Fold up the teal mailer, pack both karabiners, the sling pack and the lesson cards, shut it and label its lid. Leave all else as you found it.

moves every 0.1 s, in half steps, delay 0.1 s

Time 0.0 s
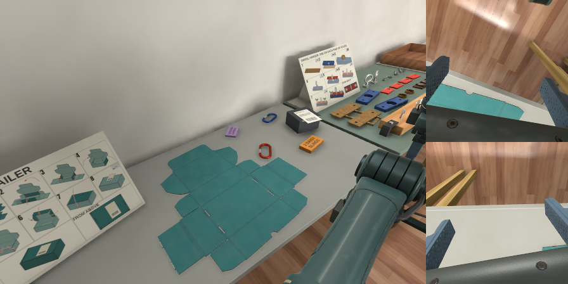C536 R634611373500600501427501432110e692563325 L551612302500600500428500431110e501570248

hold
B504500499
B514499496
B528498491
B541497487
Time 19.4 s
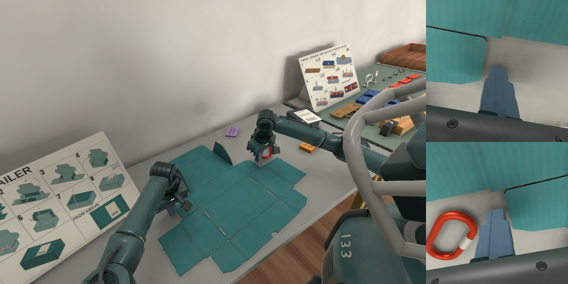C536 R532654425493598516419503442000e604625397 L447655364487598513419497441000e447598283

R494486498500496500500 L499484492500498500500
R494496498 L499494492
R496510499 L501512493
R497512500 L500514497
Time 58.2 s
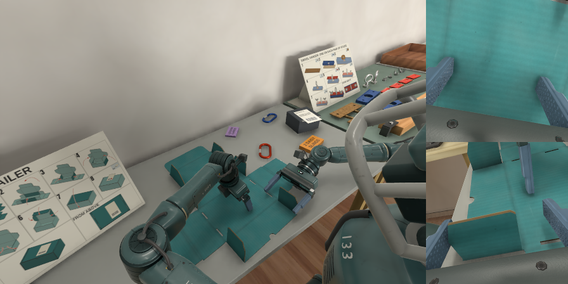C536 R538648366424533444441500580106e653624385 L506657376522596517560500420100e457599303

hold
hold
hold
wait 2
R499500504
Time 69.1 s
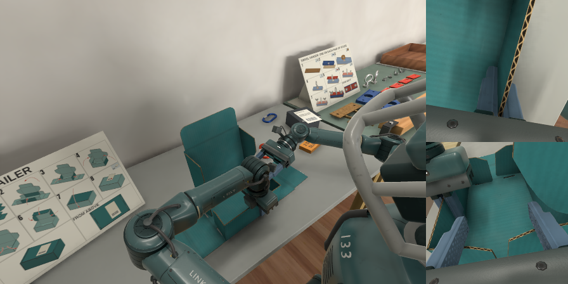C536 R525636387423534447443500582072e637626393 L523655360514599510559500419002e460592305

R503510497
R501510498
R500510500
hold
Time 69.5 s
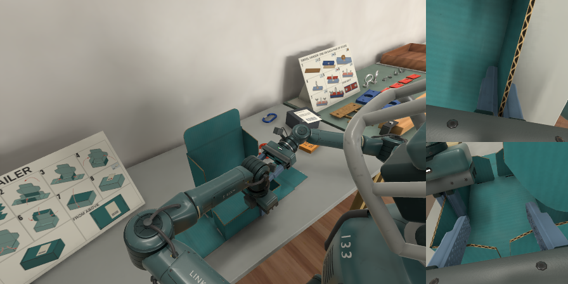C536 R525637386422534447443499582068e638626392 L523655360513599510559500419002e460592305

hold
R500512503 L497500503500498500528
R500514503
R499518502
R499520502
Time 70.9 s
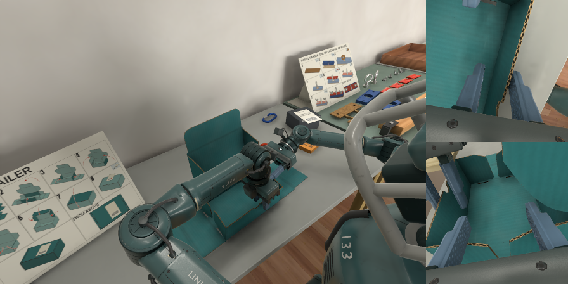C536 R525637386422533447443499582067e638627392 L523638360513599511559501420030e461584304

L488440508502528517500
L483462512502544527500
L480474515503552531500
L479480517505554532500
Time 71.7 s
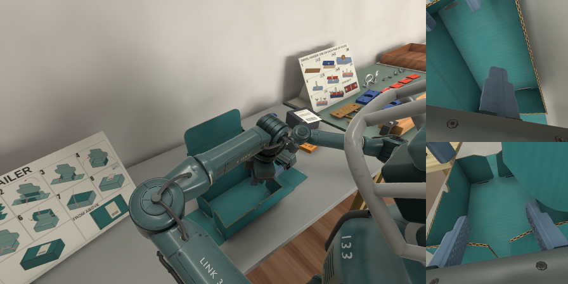C536 R525637386422533447443499582067e638627392 L515623365480596519490518402000e469572307

L479478519505556532500e506476492
L481480521505554532500
R500524503498500496500 L481478521505554532500
L481476521505554535500
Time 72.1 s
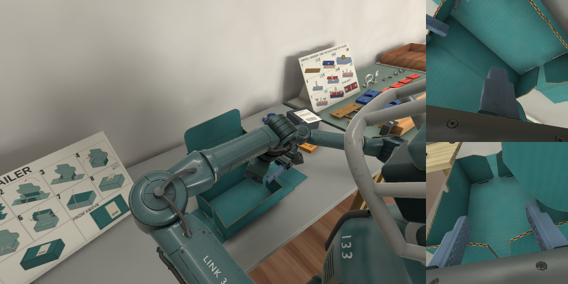C536 R525637386422533446443499582067e638627392 L512618369469589534448514416000e470567306

L484478520505554535500
L482476526505550529500
L473472537502538522500
L461468551502524514500
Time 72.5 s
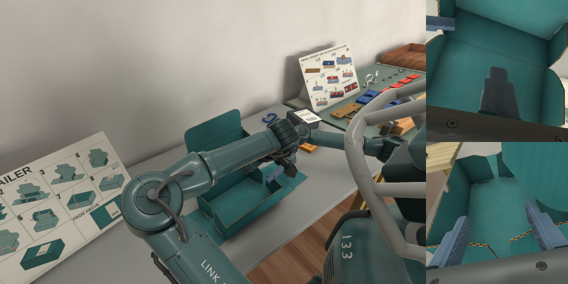C536 R525637386422533446443499582067e638627392 L508613373465580548422503437000e469565303

L451468564501512506500
L449474567
L454484563
L458498561
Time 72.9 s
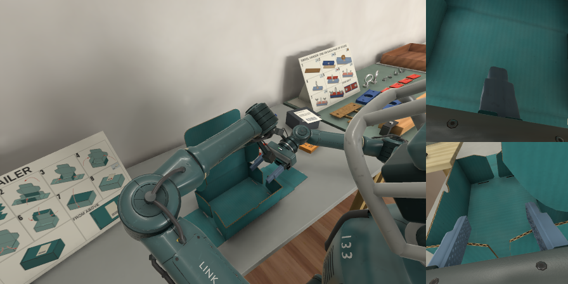C536 R525637386422533446443499582067e638627392 L497607387465579551417500444000e468567303

L457510563
L456522565
L457532566
L466530549
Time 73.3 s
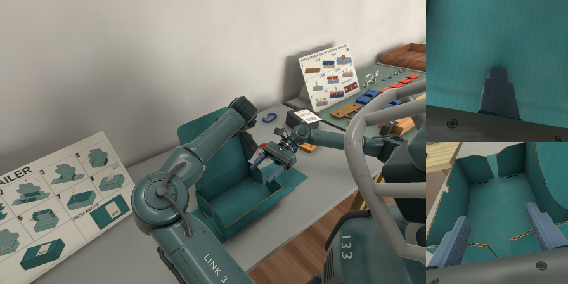C536 R525637386422533447443498582068e638627392 L489609399465579551417500444000e470570307

L483518525
hold
hold
L484526523
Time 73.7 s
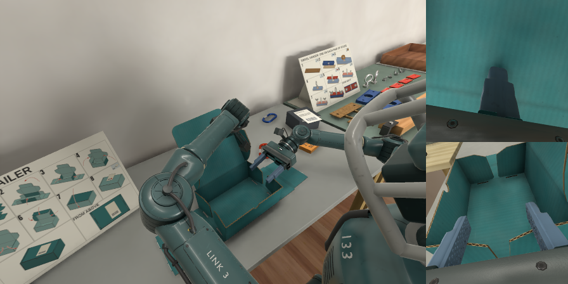C536 R525637386422533447443498582068e638627392 L486612403465579551417500444000e471573310

L472548541
L471558543
L482546529
L502506501
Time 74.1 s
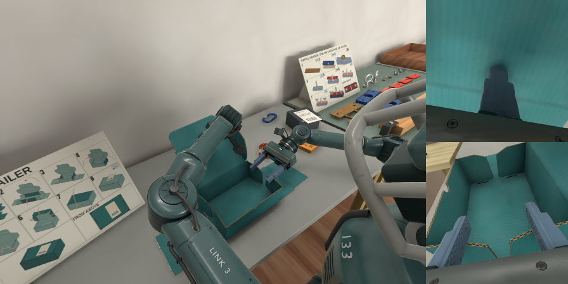C536 R525637386422533447443498582068e638627392 L481621411465579551417500444000e472579314

L520468475
L533448452
R499524502 L542448439
L544458430
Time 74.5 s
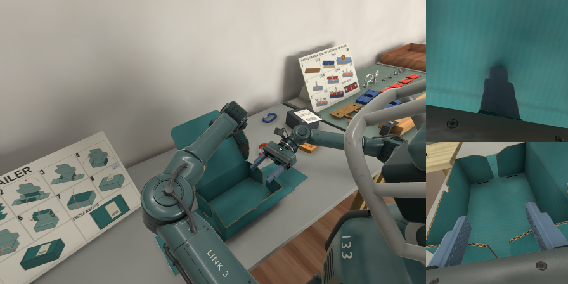C536 R525637386422533447443498582067e638627392 L487612402465578551417500444000e470573309

L543472421
L533496414491498495500
L522518405485498490500
L514530403482500488500e467496455
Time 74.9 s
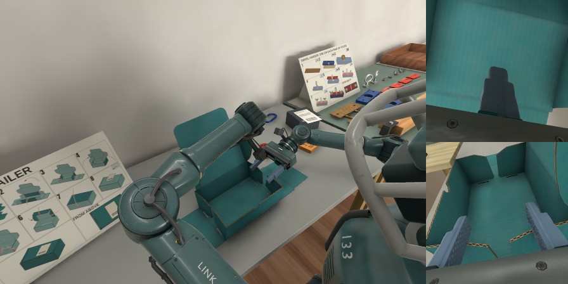C536 R525637386422533446443499582067e638627392 L495609386466581548418499443000e467568303

L506536403482500488500
L498538406482500488500
L483538409480500487500
L461536420482500488500
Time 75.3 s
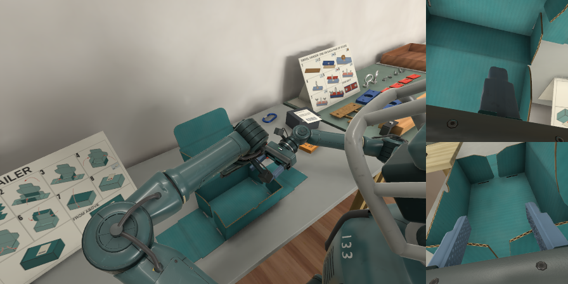C536 R525637386422533446443499582067e638627392 L495617362475590537417500444000e456570290

L442538428483500489500
L431538432483500489500
L426538436483500489500
L423540443482500491500e472532423
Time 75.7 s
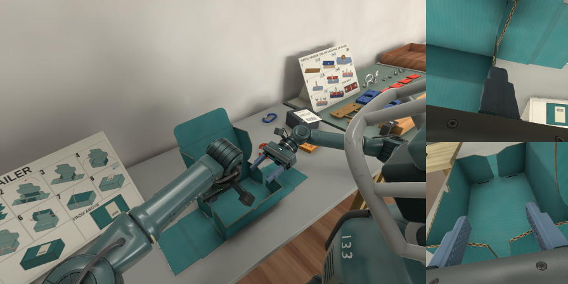C536 R525637386422533446443499582067e638627392 L481625347482595526417500444000e447578273

L422540453479504491500e480530438
L416542461478506490500e486530450
L414546467476508488500e489530460
L414546470478508490500e493524471
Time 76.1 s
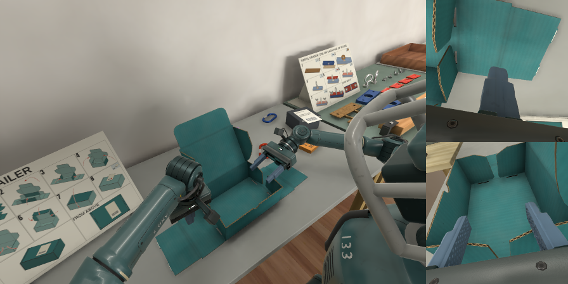C536 R525637386422533447443499582067e638627392 L464634338491599512415498448000e444585262

L414546470478508490500
L419546470478508490500
L424550470479508491500
L440558475487506494500
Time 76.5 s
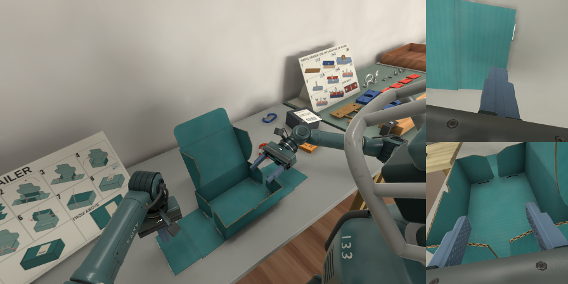C536 R525637386422533447443499582067e638627392 L447644330499600496412497453000e443590259

L460566483
L478560492
L490548497
L497528500
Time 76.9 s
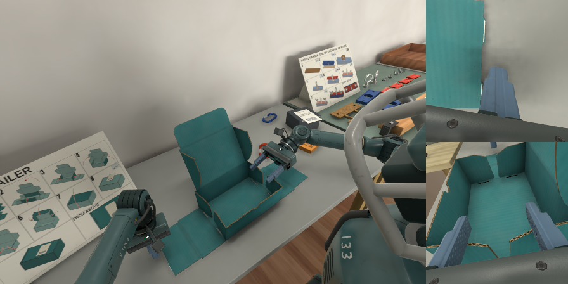C536 R525637386422533447443499582067e638627392 L441656328500600494411497454000e442595257

hold
hold
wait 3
L497502503
hold
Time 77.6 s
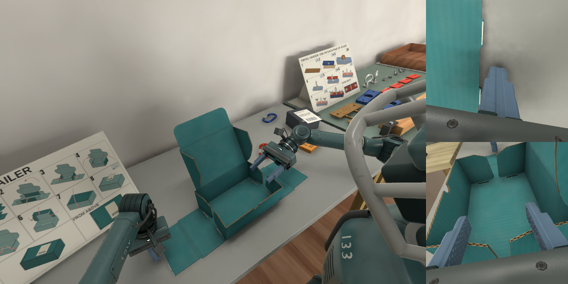C536 R525637386422533446443499582067e638627392 L441657327500600494411497454000e442595257

L499502504
hold
hold
hold
L499508502
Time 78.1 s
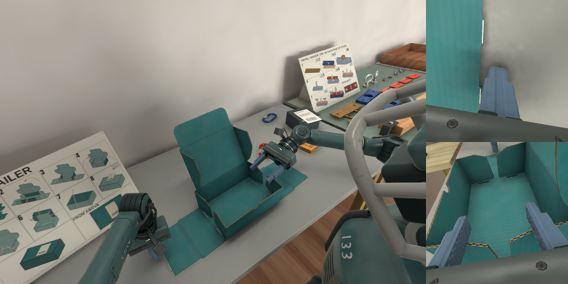C536 R525637386422533446443499582067e638627392 L441657328500600494411497454000e442595257

L499512502
L499514502
L499512502
L499502502
hold
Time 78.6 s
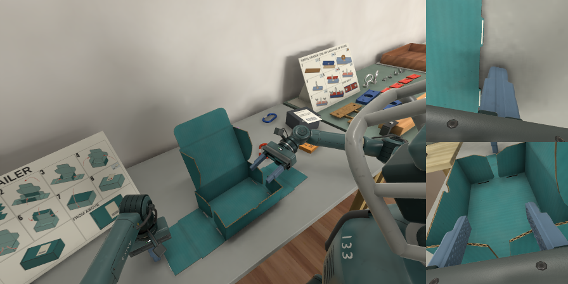C536 R525637386422533446443499582067e638627392 L441658328500600494411497454000e442595257

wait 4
L499502504
L499502507
L501500508
L504500508
L507502508
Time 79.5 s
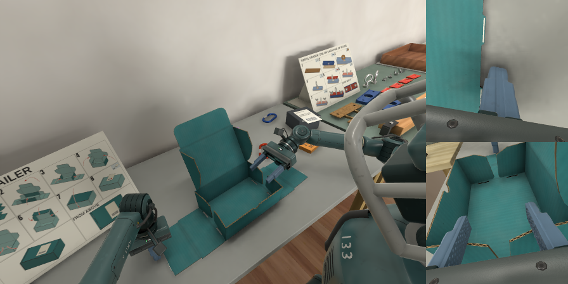C536 R525637386422533446443499582067e638627392 L441658329500600494411497454000e442595258

L508502509
L509502508
L509502508
L499502502
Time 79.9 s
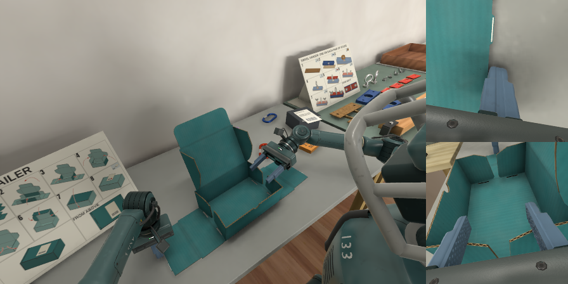C536 R525637386422533446443499582067e638627392 L443658330500600494411497454000e442595260

hold
hold
hold
hold
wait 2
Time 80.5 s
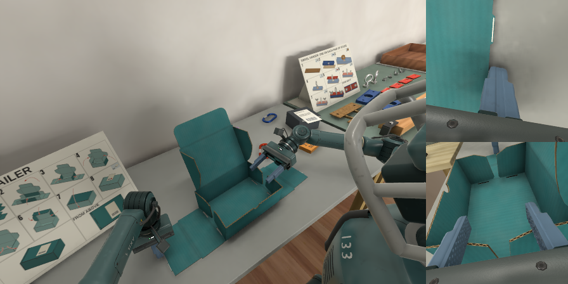C536 R525637386422533446443499582067e638627392 L443658330500600494411497454000e442595260

L503500503498500499500
L505498504500502500500
L506492505509502505500
L506486505520502511500
L505482507532502521500
L505478509541502528500
